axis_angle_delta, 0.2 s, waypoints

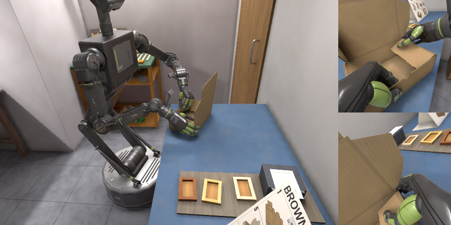R 544 -110 66, 55 66 -52, 68 -71 -18, 48, tips 18 20 124, 21 81 125, 4 86 125, -12 96 122, -27 80 109. L 422 32 46, -17 -48 -86, -91 41 -5, 0, tips 20 -41 123, 22 -54 126, 4 -48 123, -12 -44 120, -26 -50 109. Base. Camera 801 -939 694, -36 76 -54, 92 39 -6

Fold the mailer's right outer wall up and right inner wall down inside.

right position: 0.0 -0.4 -1.5; rotation: -0.94 0.17 -0.30 10.0; gripper: 2.2; thumb: -0.1 2.2 -0.5; index: 0.0 -1.3 -0.1; middle: 0.0 -0.6 -0.1; ring: 0.0 -1.9 0.0; little: 0.0 0.0 0.0
left position: -0.3 0.3 -1.4; rotation: 0.69 0.72 0.06 1.7; thumb: 0.2 -3.6 -2.1; index: -0.4 2.4 -1.2; middle: 0.1 0.8 -0.4; ring: 0.0 0.2 -0.1; little: -0.1 0.0 0.0
base: 0.0 0.0 0.0
